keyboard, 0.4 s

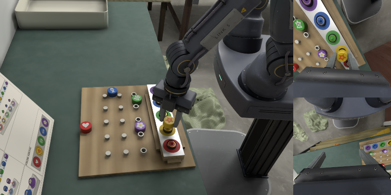R 195 373 972, 0 100 0, -2 0 -100, 110. L 112 601 567, -1 100 0, 89 1 -46, 35. Base. Camera 679, 5 67 74, 100 -7 0

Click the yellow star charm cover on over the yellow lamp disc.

L> d1 f7 s1 x9
